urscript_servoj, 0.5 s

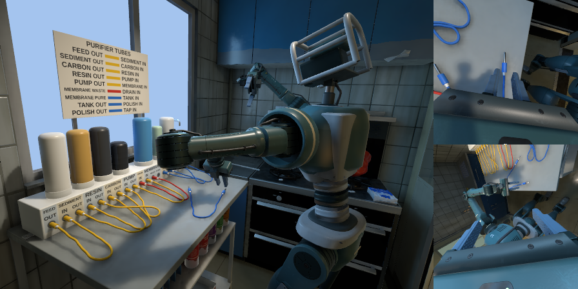R joints 104 25 -58 64 -48 107 -145, 451 -70 437, -32 65 -69, 35 -60 -72, 110. L joints 82 73 -97 133 82 -53 -7, 352 176 62, 17 -45 -88, -92 -39 2, 26. Torso joints 460. Base. Camera -293 778 431, 74 -64 -22, -65 -76 4
servoj([1.8100, 0.4323, -1.0173, 1.1161, -0.8379, 1.8671, -2.5239]) # right
rq_move(0) # right
servoj([1.4299, 1.2704, -1.6969, 2.3276, 1.4364, -0.9190, -0.1216]) # left
rq_move(195) # left
set_torso([0.460])
set_base([0.000, 0.000, 0.0000])

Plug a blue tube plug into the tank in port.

servoj([1.8099, 0.4317, -1.0174, 1.1145, -0.8381, 1.8674, -2.5248]) # right
servoj([1.3703, 1.2218, -1.7232, 2.2960, 1.3413, -0.8629, -0.0837]) # left
set_base([0.000, 0.000, -0.0003])
